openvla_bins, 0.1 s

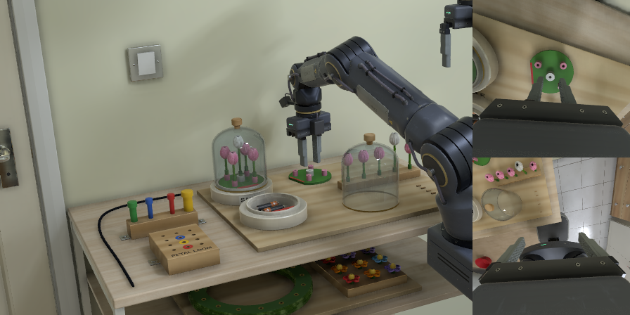R 523 -221 1665, 7 95 30, 97 -14 22, 110. L 194 6 1954, 7 95 30, 83 -22 50, 32. Base. Camera 673, -7 -95 -30

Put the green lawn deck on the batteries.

128 128 128 128 128 128 255 127 135 131 128 128 128 74 128 128 128
